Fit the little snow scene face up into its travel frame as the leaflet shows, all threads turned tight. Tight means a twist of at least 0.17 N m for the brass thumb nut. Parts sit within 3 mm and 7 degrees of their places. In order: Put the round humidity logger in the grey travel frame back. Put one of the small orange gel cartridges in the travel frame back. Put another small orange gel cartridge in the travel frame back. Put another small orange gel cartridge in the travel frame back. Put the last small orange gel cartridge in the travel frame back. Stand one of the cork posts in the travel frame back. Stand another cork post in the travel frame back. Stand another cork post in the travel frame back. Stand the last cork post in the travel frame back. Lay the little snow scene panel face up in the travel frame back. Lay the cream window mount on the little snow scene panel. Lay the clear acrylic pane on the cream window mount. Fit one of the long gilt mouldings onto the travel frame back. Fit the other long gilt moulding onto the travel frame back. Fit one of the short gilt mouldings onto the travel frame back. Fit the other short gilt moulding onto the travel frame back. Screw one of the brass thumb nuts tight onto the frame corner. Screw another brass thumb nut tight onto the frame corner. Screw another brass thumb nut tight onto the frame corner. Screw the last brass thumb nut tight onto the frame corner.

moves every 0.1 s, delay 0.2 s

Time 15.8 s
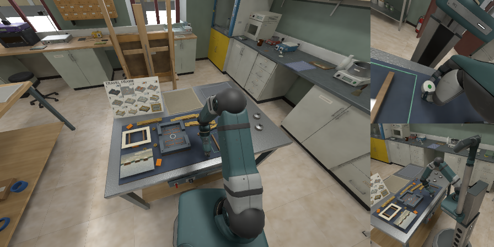C549 R540686351517599498491500400015t515525624i515566625m507544570e536563330 E501549

R500476500m500500497
R500454500
R499444500501502499500m500500497
R496446501503504496500
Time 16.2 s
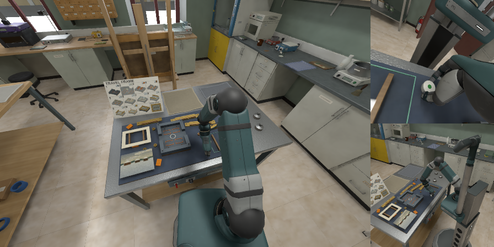C549 R540679351517599498491500400015t515525624i515566625m507544566e537556324 E501549

R485461506510511490500m500501498
R475479510517519485500
R470494512520525484500
R470503513521528486500
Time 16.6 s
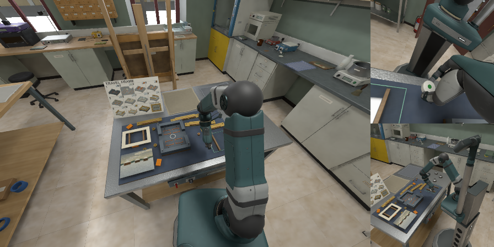C549 R535660353527596507480513403015t515525624i515566625m507545564e534546313 E501549

R473507514520529490500
R474507514520531493500
R475506515519532496500
R475506515519533498500
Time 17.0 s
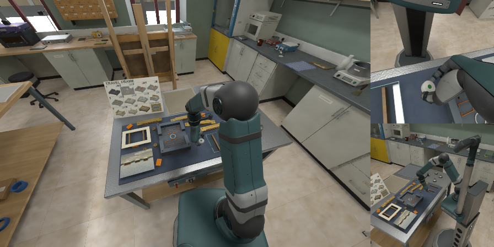C549 R522661359553583517446549432016t515525624i515566625m507545563e529545309 E501549

R476506515518533501500
R477505515517533503500
R478505515515534505500
R477505515514534507500
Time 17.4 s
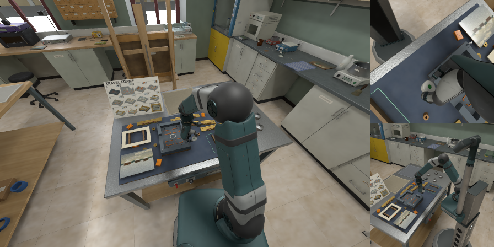C549 R512662364560579512425561473016t515525624i515566625m507545563e526545308 E501549

R477505515514534509500
R478504514513533511500
R478503514512534513500
R478504513510533514500
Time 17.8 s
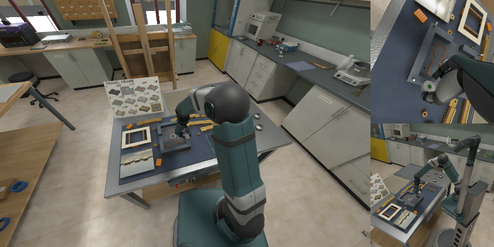C549 R502665370554584499418552525016t515525624i515566625m507545563e525545307 E501549

R479504513509532516500
R480504513509532518500
R480504512508532520500
R480505511507530521500
